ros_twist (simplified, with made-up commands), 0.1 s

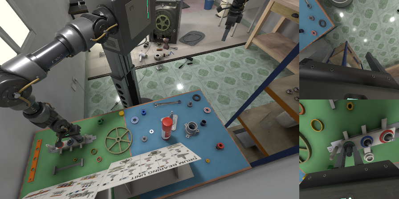R 9 -636 65, 0 0 -100, -75 -66 0, 23. L 564 288 384, 0 0 -100, 0 100 0, 110. Base. Camera 589 -645 852, -34 48 -81, 86 50 -6

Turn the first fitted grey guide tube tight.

right_twist: {linear: {x: 0.000, y: 0.000, z: 0.000}, angular: {x: 0.00, y: 0.00, z: 1.93}}
right_gripper: {position: 0.023}
left_twist: {linear: {x: 0.000, y: 0.000, z: 0.000}, angular: {x: 0.00, y: 0.00, z: 0.00}}
left_gripper: {position: 0.110}
cmd_vel: {linear: {x: 0.000, y: 0.000}, angular: {z: 0.00}}
